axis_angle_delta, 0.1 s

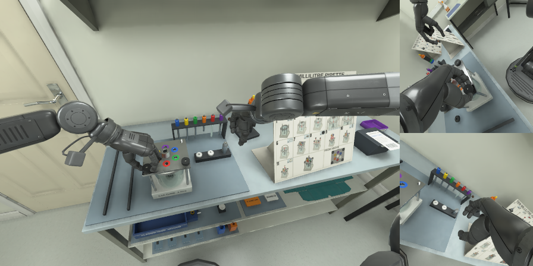R 415 -218 1054, 0 0 -100, 100 -9 0, 40, tips 15 19 124, 24 74 125, 7 74 125, -10 40 66, -21 39 60. L 400 78 994, 0 0 -100, 6 100 0, 17, tips 15 -32 124, 24 -64 125, 5 -62 124, -11 -42 56, -22 -42 51. Base. Head -13 41. Camera 90 -18 1402, 71 -16 -68, -22 -98 1

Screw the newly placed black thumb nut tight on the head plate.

right position: 0.0 -0.1 0.0; gripper: 4.1; thumb: 0.0 0.0 0.0; index: 0.0 0.0 0.0; middle: 0.0 0.0 0.0; ring: 0.0 0.0 0.0; little: 0.0 0.0 0.0
left position: -0.2 0.0 0.0; rotation: 0.00 0.01 -1.00 28.9; gripper: 0.2; thumb: 0.4 -3.0 -1.3; index: -0.2 1.7 -0.6; middle: 0.0 1.2 -0.5; ring: 0.0 0.0 0.0; little: 0.1 0.1 0.1
base: 0.0 0.0 0.0
head: 0.1 0.0
